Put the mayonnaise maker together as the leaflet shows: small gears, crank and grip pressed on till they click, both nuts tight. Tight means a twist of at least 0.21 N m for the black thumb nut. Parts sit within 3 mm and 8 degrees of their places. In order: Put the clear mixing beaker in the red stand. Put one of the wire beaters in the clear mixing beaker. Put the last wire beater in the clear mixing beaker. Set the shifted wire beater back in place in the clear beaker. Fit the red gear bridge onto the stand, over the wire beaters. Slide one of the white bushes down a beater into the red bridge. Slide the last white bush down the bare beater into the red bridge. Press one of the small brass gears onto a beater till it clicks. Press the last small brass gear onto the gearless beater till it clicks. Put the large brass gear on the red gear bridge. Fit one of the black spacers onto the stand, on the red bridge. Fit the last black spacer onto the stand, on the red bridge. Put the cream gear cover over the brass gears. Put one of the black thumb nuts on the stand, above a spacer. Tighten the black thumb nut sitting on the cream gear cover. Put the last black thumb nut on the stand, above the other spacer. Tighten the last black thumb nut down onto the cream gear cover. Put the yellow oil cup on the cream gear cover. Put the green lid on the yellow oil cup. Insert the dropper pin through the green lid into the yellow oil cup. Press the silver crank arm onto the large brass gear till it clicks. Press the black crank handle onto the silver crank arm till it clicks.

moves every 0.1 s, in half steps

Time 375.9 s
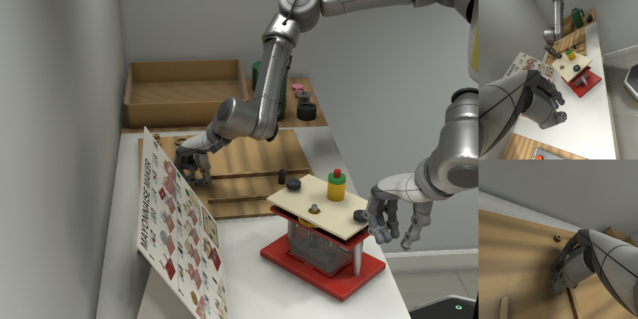C528 R469724630498600501412497547010t516531623i518569624m507547580r489543572e536628682 L564666490500600500560500420014t516465634i525434635m506434635r489434631e660632484

Rt502518494i503483491m500500496
Rt502519493i503482491r500500497
Rt502519494i503482492m500500497r500500497
Rt501519494m500500497r500500497
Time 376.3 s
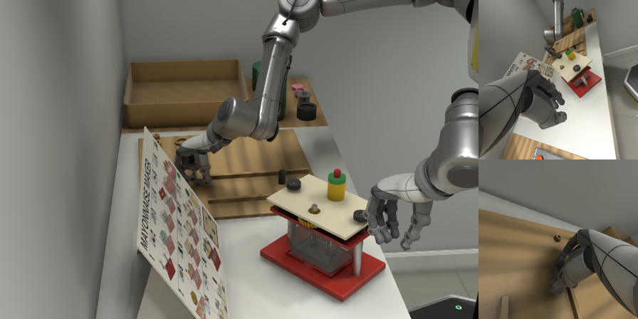C528 R470724630498600501412497547008t517533622i518568623m507547575r489543567e536628682 L564666490500600500560500420014t516465634i525434635m506434635r489434631e660632484

R501498503t501518494m500500497r500500497
Rt501518494m500500497r500501497
Rt501518494m500500497r500501497
R504486500t501518494m500500497r500501497
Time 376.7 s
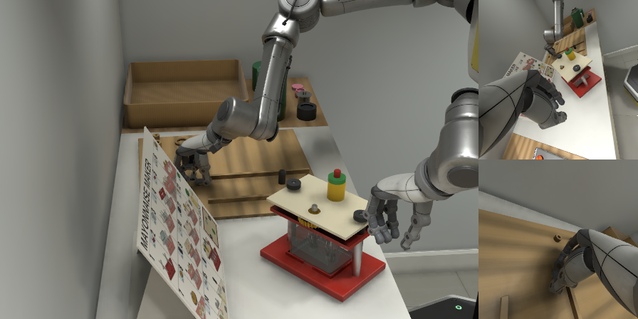C528 R469724630498600501412497547008t517533622i518568623m507547572r489544564e536628682 L564666490500600500560500420014t516465634i525434635m506434635r489434631e660632484

R506464497500498500500t501518494m500500497r500501497
R516444482499494502500t501518494m500501498
R537436459500490500500t501518494m500501498r500501499e496456491
R555436438500486500500t501518494m500502499r500502499
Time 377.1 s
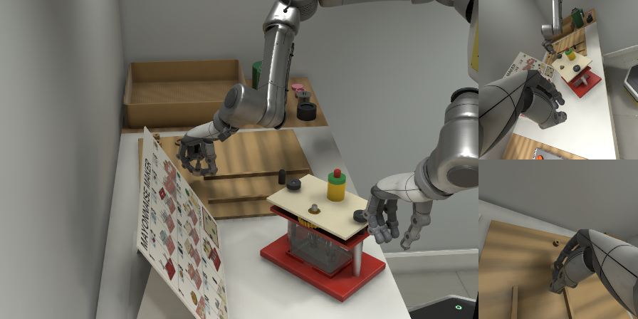C528 R475712623497600501410497543009t517533622i518568623m507548568r489546561e535621684 L564665491500600500560500420014t516465634i525434635m506434635r489434631e661632484

R562442424501482498500t501518494
R565452419501482498500t501518494
R568454418501480498500t501518494e500476457
R569456421500480500500t501518494e500474453
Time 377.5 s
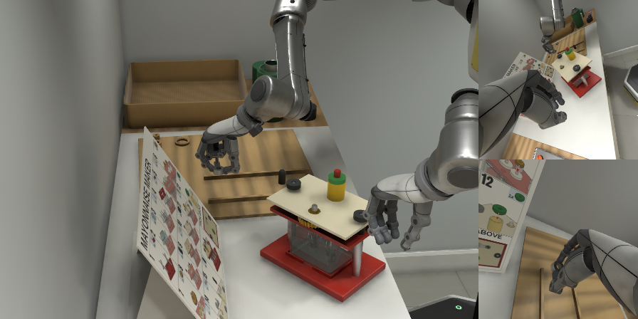C528 R488702606497600501405496530009t517533622i518568623m507549568r489547560e535614678 L564666490500600500560500420014t516465634i525434635m506434635r489434631e660632484

R567454420500480500500t501518494e503476452
R567454420499480497500t501518494e506476449 Le492500503
R569454421499482497500t501518494e507476447
R567454420500482500500t501518494e510482442
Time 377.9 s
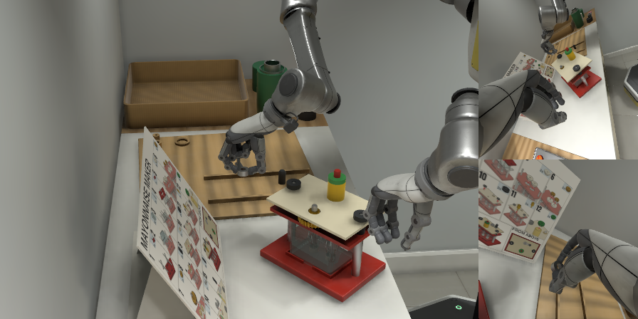C528 R502693588497600500401497516009t517533622i518568623m507549568r489547560e536608669 L564665490500600500560500420014t516465634i525434635m506434635r489434631e660631484

R568454418500480500500t501518494e512480443
R567456420501480498500t501518494e515478442
R567454420500480500500t501518494e517476441
R569454421500480500500t501518494
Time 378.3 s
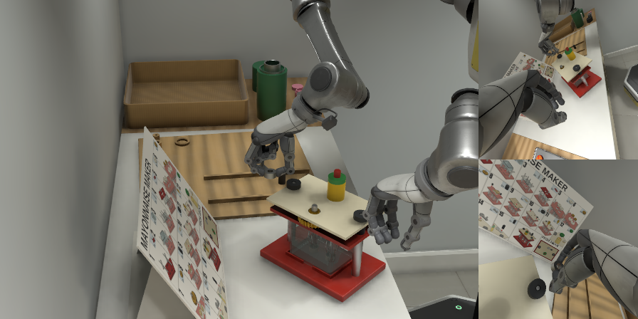C528 R516684571496600500400496501009t517533622i518568623m507549568r489547560e539603657 L564666490500600500560500420014t516465634i525434635m506434635r489434631e660632484

R569454421498482499500t501518494
R566458422498482499500t501518494e525486434
R566466422500480500500t501518494e529488432
R559488430500482500500t501518494e529500436
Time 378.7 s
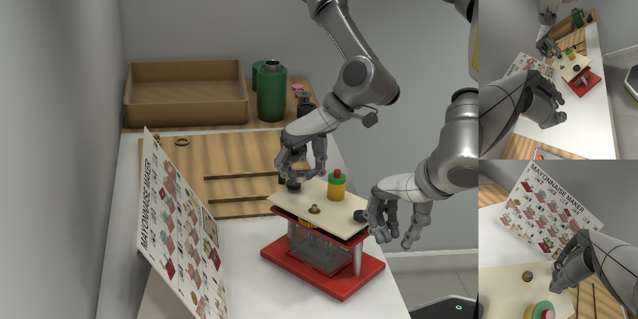C528 R530676553497600500401497488009t517533622i518568623m507549568r489547560e544599644 L564666490500600500560500420014t516465634i525434635m506434635r489434631e660631484

R548516444498486499500t501518494
R532534465498490499500t501518494
R514540487t501518494
R504530502t501518494
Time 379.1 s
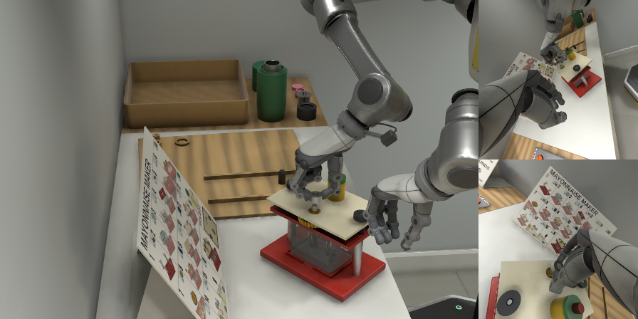C528 R536683546497600500402497482009t517533622i518568623m507549568r489547560e547603636 L564666490500600500560500420014t516465634i525434635m506434635r489434631e660632484

R502514505t501518494
Rt501518494
Rt501518494
Rt501518494
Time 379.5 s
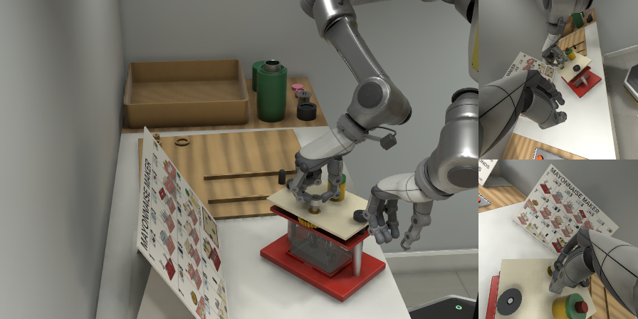C528 R536684546497600499402497482009t517533622i518568623m507549568r489547560e547605636 L564666490500600500560500420014t516465634i525434635m506434635r489434631e660632484

R501498503504500502500t502527489i505474485
R499502502510500503500t503531486i507470481
R500504500512500504500t503532485i506469480
R502506501508500502500t503532485
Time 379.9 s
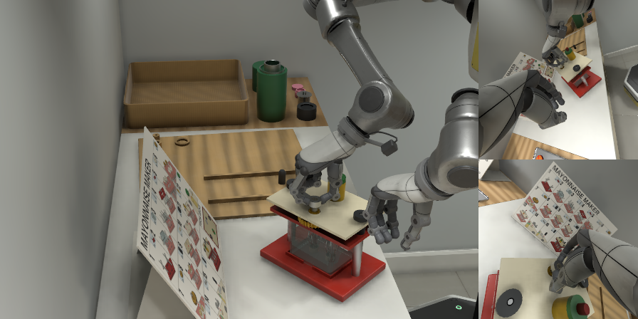C528 R535685546495600506402496482009t517534621i519568623m507549568r489547560e549605633 L564666490500600500560500420014t516465634i525434635m506434635r489434631e660632484

R503508504t503532485
R500508504t503532485
R500508504t503532485
R501510503t503532485
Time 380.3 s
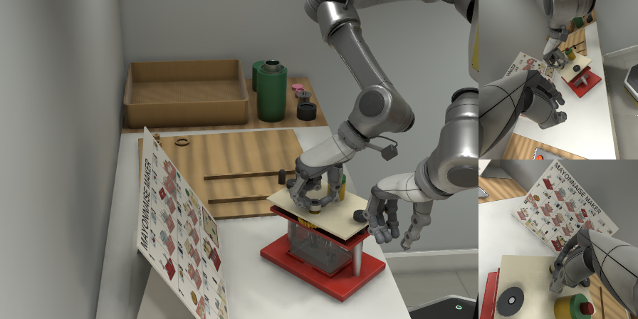C528 R536687547495600506402497482009t517534621i519568623m507549568r489547560e549606632 L564666490500600500560500420014t516465634i525434635m506434635r489434631e660632484

R501508503t503532485
R501502503t503532485
Rt503532486
Rt504532486i506469481
Rt504532486
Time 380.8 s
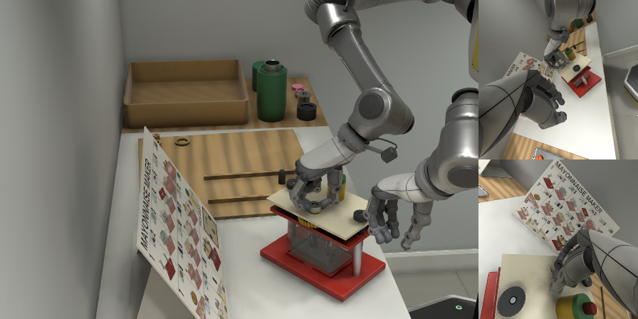C528 R536688546495600506402497482009t517534622i519568623m507549568r489547560e549607632 L564666490500600500560500420014t516465634i525434635m506434635r489434631e660632484

R501500503t503532485
R501502503t504532485
R501506503t504532485
R501508503t503532486
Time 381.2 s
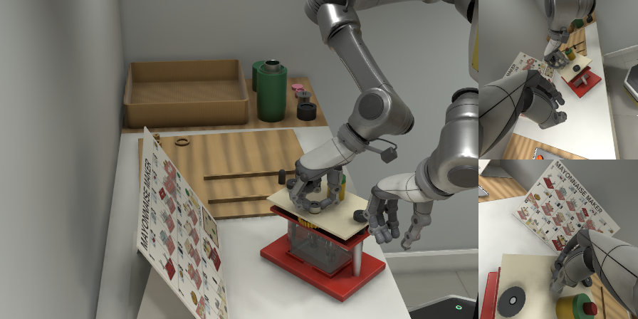C528 R535688546495600506402497482009t517534621i518568623m507549568r489547560e549607632 L564665490500600500560500420014t516465634i525434635m506434635r489434631e660632484

R501512503t503532486e505504491
R501516503t503532486e506508492
R501518503t503532486
R501520503t504532486
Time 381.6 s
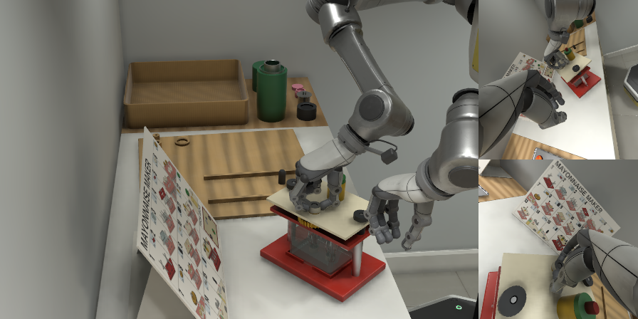C528 R536689547495600506402496482009t517533620i518568623m507549568r489547560e550607632 L564665491500600500560500420014t516465634i525434635m506434635r489434631e660632484

R501522503t504532487
R501524503t504532487
R501528503t504532487
Rt504532487
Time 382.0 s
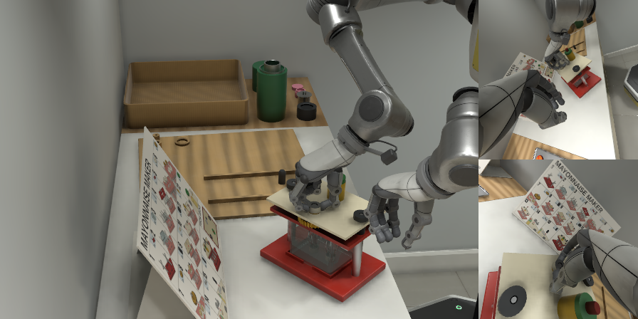C528 R535690547495600506402496482008t517534620i518568622m507549568r489547560e550608632 L564665491500600500560500420014t516465634i525434635m506434635r489434631e660632484

Rt504532488
Rt503531488
Rt503531488i506470483
Rt502527491i505474487
R501506503t501512497i502488496
R502488501t500499500i500499500
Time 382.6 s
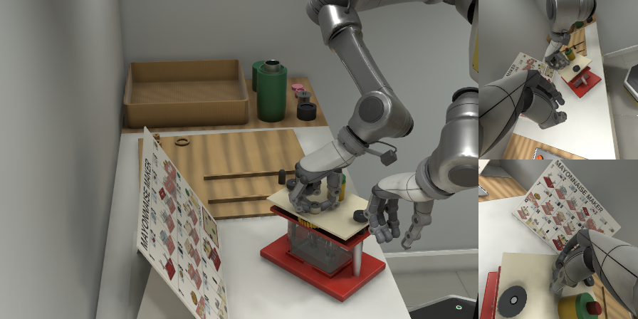C528 R535690547495600506402496482009t517533620i519568622m507549568r489547560e550608632 L564665491500600500560500420014t516465634i525434635m506434635r489434631e660632484

R502486501i500500499
R503486504t500500499i500500499
R503472506i500500499
R503452506t500500499i500502500
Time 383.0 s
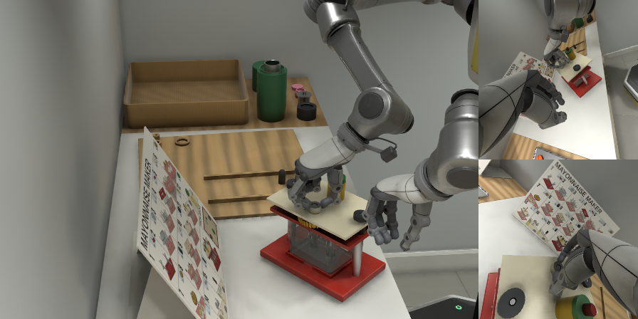C528 R535687546495600506402497481012t517531620i518569622m507549568r489547560e549606632 L564666490500600500560500420014t516465634i525434635m506434635r489434631e660632484

R502432514500496500500t499495500i499506500m500499502r500499502e495454513
R499420527500490500500t499494501i499507501m500498507r500497506e488440532
R494444555501480498500t499495502i499505501m500498508r500497507
R489486585500468496500i499503501m500499508r500498507
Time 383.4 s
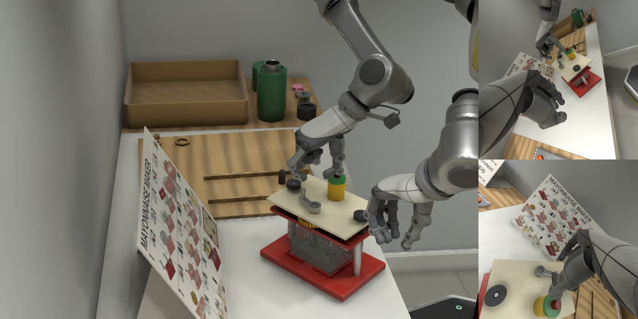C528 R535673552495600506404496474019t516526621i517576622m507547574r489544565e546595641 L564666490500600500560500420014t516465634i525434635m506434635r489434631e660632484

R486518601500462496500t500498501m500500505r500499505
R486534604500462496500t500499501i500501501m500500503e460512619
R487542602500462496500m500500502r500500502e469514619
R488544600498462495500e477524617
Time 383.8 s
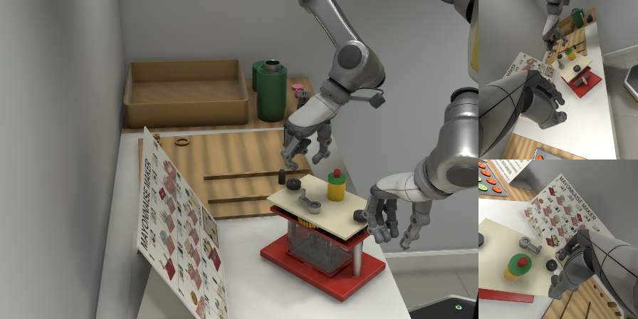C528 R532678572495600504414498448021t515524622i517577624m507547579r489543570e537596666 L563666491500600500560500420014t516465634i525434635m506434635r489434631e660632484

R488546600498460495500e484526620
R488544600498460495500
R488546604500460496500
R486546604499462497500
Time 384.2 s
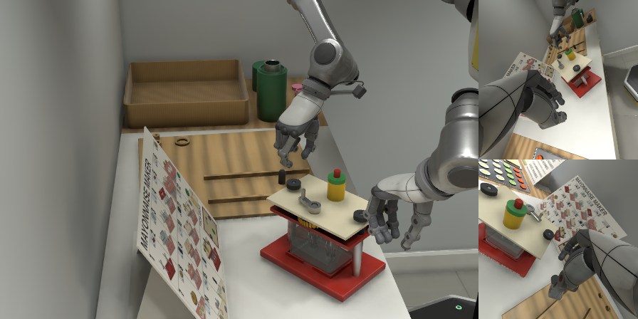C528 R529688593497600502433500426021t515524622i517577624m507547580r489543571e536601692 L564666490500600500560500420014t516465634i525434635m506434635r489434631e660631484

R487546602497462496500
R487546602497460496500e521506597
R488546600497460496500e524500587
R488548600497462496500
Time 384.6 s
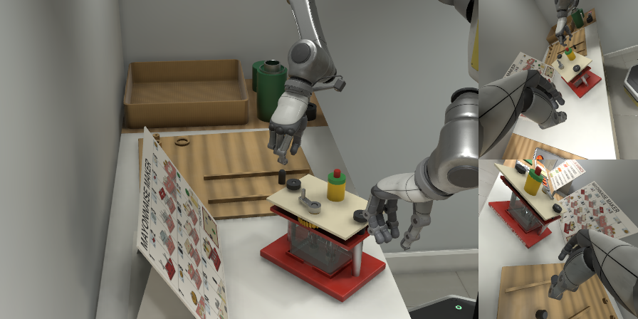C528 R527697613497600500456499410021t515524622i517577624m507547580r489543571e540603714 L564666490500600500560500420014t516465634i525434635m506434635r489434631e660632484

R488552593497464496500
R489556585499468497500
R493552562499478497500
R497542532498488499500
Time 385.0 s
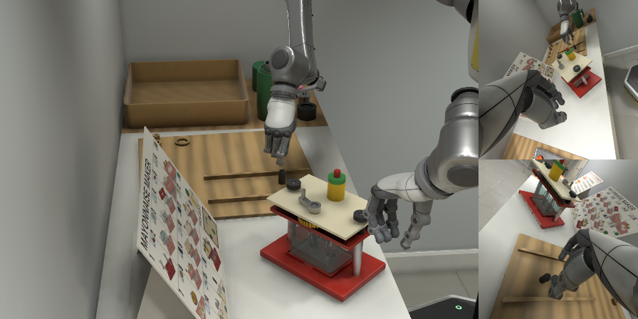C528 R524708630499600498478498403021t515524622i517577624m507547580r489543571e544606724 L564665491500600500560500420014t516465634i525434635m506434635r489434631e660632484

R500526513
hold
hold
hold
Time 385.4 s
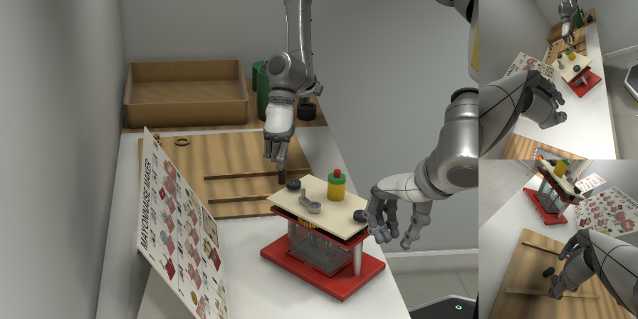C528 R524711631499600498479498402021t515524622i517577624m507547580r489543571e544608725 L564666490500600500560500420014t516465634i525434635m506434635r489434631e660632484

R502516501t500503500i500497500
R502536501t501506499i501494498m500500499r500500499
R502542501498500499500t500501500i500499500m500501500r500500501
R502534501t500499500i500500501
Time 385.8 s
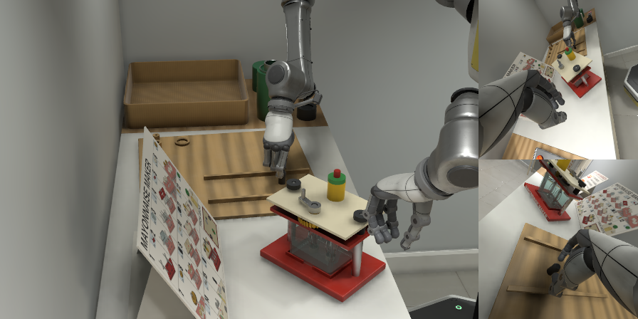C528 R524718631500600498479498402017t516527622i518574623m507547580r489543571e544614725 L564666490500600500560500420014t516465634i525434635m506434635r489434631e660632484

R502518501t500499500i500501501m500500501r500500501
R502506501
hold
hold
Rt500501500i500498500
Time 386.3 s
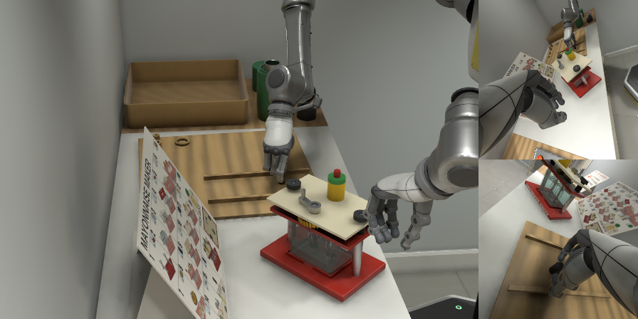C528 R524720631500600497479497402017t516527622i518574624m507547580r489543572e544617725 L564666490500600500560500420014t516465634i525434635m506434635r489434631e660632484

Rt501504500i500495500
Ri500495500
Rt501504500i501495500
Rt501504500i501495500
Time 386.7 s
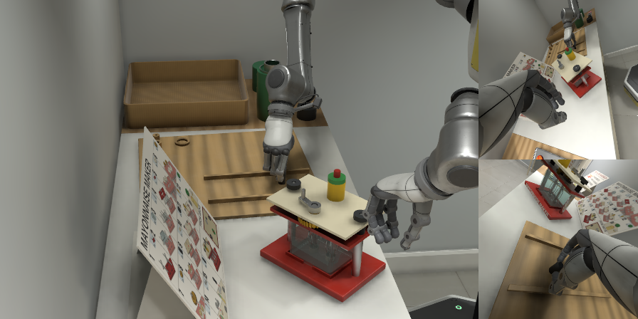C528 R524720631500600497479497402012t516530622i518570624m507547580r489543572e544617725 L564666491500600500560500420014t516465634i525434635m506434635r489434631e660632484

Rt501504500i501495500
Rt500504500i500495500
Rt500501501i500497500
Rt500504499i500495498m500500499r500500499
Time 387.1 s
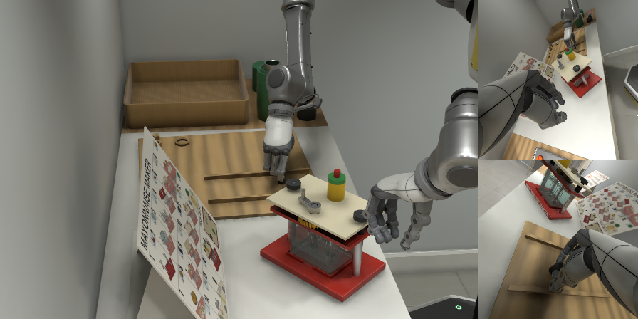C528 R524720631500600497479497402006t517534622i518565625m507547580r489543572e544617725 L564666490500600500560500420014t516465634i525434635m506434635r489434631e660632484

Rt501509497i502490495m500500497r500500497
Rt501513495i503487493m500500496r500500497
Rt501513496r500500497
Rt501513496i502487494m500500497r500500497
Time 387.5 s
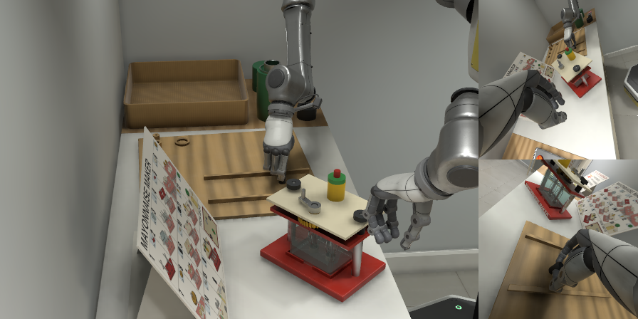C528 R524720631500600497479497402004t517535621i520564623m507547576r489543569e544617725 L564666491500600500560500420014t516465634i525434635m506434635r489434631e660632484

Rt501513496m500500497r500500497
Rt501513496m500500497r500500497
R502494501t501513496m500500497r500501497
R502476501t501513496m500500497r500501497
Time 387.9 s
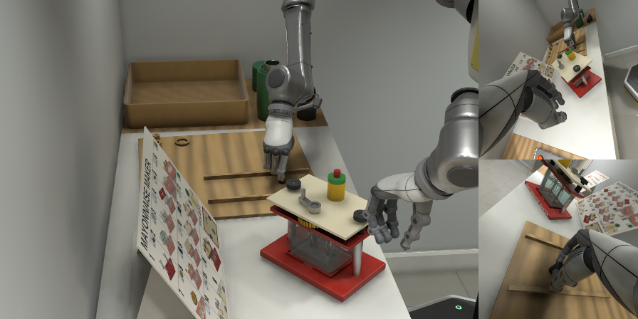C528 R524720631500600497479497402003t517535622i519564623m507547573r489544565e544617725 L564666491500600500560500420014t516465634i525434635m506434635r489434631e660632484

R503452499t501513496m500500497r500501497
R504432484500504500500t501513496m500500497
R506420463500508500500t501513496m500501498r500501498
R507422438500512500500t501513496m500501498
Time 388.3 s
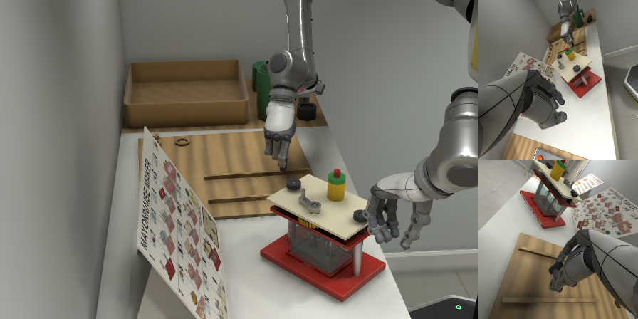C528 R524707627499600497476497403004t517536622i519564624m507547569r489545561e544607724 L564665491500600500560500420014t516465634i525434635m506434635r489434631e660632484

R509430419500516500500t501513496m500501499r500502499e477456432
R508440407503518499500t501513496m500501499e474466421
R507446404502520501500t501513496e476478417
R510450404500520500500t501513496
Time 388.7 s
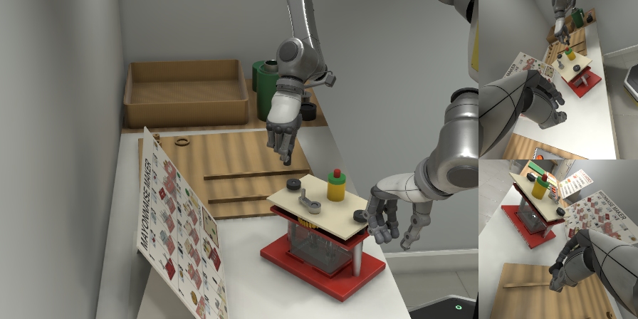C528 R526694608500600498464498407004t517536622i519564624m507549568r489547560e539599710 L564666490500600500560500420014t516465634i525434635m506434635r489434631e660632484

R510452404499520502500t501513496
R509452401499520502500t501513496
R508452403499520502500t501512496e491478405
R508452403499520502500t501513496e497474397
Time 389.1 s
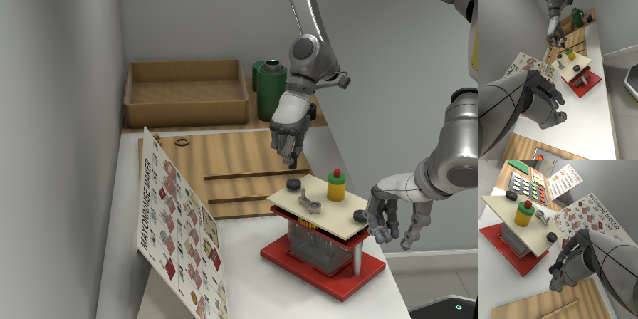C528 R527684587499600498451498413004t517536622i519564624m507549568r489547560e536595691 L564666490500600500560500420014t516465634i525434635m506434635r489434631e660632484

R508450403499520502500t501513496
R510452404499520502500t501513496
R509456405499520502500t501513496
R509468410499520502500t501513496e517490398
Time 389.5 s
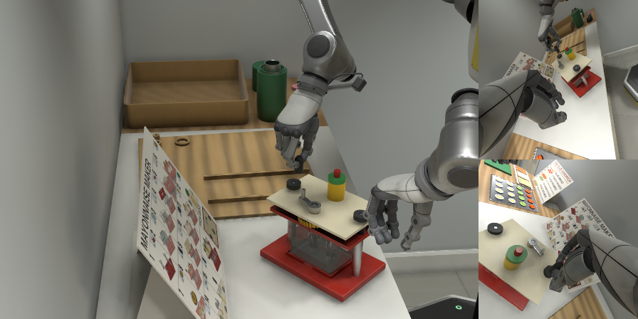C528 R529675566499600498438498421004t517536622i519564624m507549568r489547560e538590670 L564666490500600500560500420014t516465634i525434635m506434635r489434631e660632484

R508482421499516502500t501513496e519496408
R505502448499510502500t501512496
R501516476499506502500t501512496
R500516496t501513496
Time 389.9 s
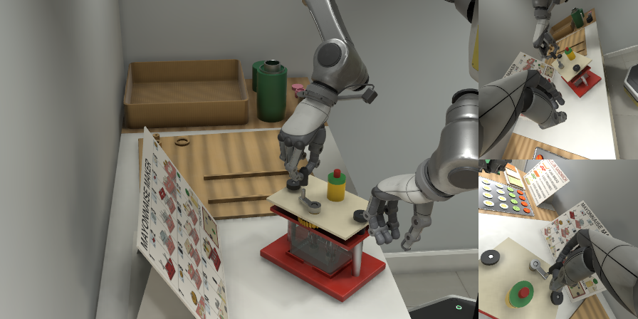C528 R530675553499600499432498427004t517536622i519564624m507549568r489547560e540590657 L564666490500600500560500420014t516465634i525434635m506434635r489434631e660632484

Rt501513496
Rt501513496
Rt501513496
R503500504t501516494i502484491
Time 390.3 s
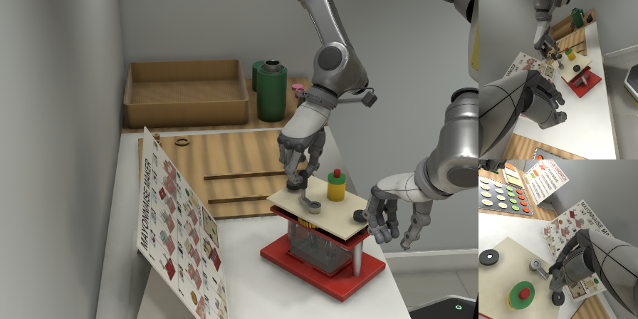C528 R529676553498600498431498427004t517536622i519564624m507549568r489547560e540591657 L564666490500600500560500420014t516465634i525434635m506434635r489434631e660631484

R503502506497500501500t503526488i505475484m500500501r500499501
R504506509495500502500t504531485i507471480
R504508509495500502500t504531485i507470480r499500500
R503508506t504531485r500501499
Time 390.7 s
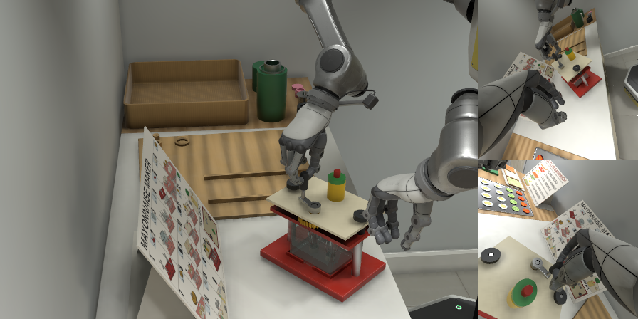C528 R530677554497600496431495427003t517536621i519564623m507549569r489546561e539594658 L564666490500600500560500420014t516465634i525434635m506434635r489434631e660632484

R503508504t504531485m500500499
R501510503t504531485
R501510503t504531485
R501510503t504531485
